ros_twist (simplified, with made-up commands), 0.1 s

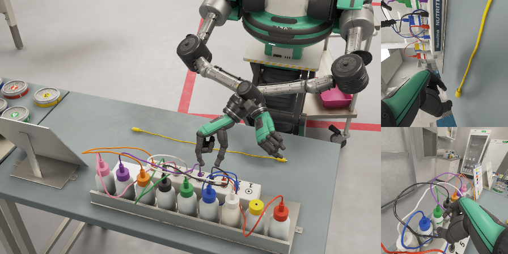R 668 -87 193, 52 10 -85, 36 -93 11, 14, tips 16 27 124, 15 68 125, 7 43 70, -10 40 61, -22 40 56. L 407 77 47, 2 77 -64, -100 2 0, 15, tips 15 -26 124, 15 -68 126, 6 -44 74, -10 -41 66, -21 -39 60. Base. Camera 1526 182 1072, -72 -27 -64, -33 94 -3

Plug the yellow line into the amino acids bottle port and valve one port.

right_twist: {linear: {x: -0.202, y: -0.163, z: 0.027}, angular: {x: -0.58, y: 0.52, z: 0.41}}
right_gripper: {position: 0.015}
right_thumb: {thumb_x: 0.000, thumb_y: 0.000, thumb_z: 0.000}
right_index: {index_x: 0.000, index_y: 0.000, index_z: 0.000}
right_middle: {middle_x: 0.000, middle_y: 0.000, middle_z: 0.000}
right_ring: {ring_x: 0.000, ring_y: 0.000, ring_z: 0.000}
right_little: {little_x: 0.003, little_y: -0.009, little_z: 0.015}
left_twist: {linear: {x: 0.000, y: 0.000, z: 0.000}, angular: {x: 0.00, y: 0.00, z: 0.00}}
left_gripper: {position: 0.015}
left_thumb: {thumb_x: 0.000, thumb_y: 0.000, thumb_z: 0.000}
left_index: {index_x: 0.000, index_y: 0.000, index_z: 0.000}
left_middle: {middle_x: 0.000, middle_y: 0.000, middle_z: 0.000}
left_ring: {ring_x: 0.000, ring_y: 0.000, ring_z: 0.000}
left_little: {little_x: 0.000, little_y: 0.000, little_z: 0.000}
cmd_vel: {linear: {x: 0.000, y: 0.000}, angular: {z: 0.00}}
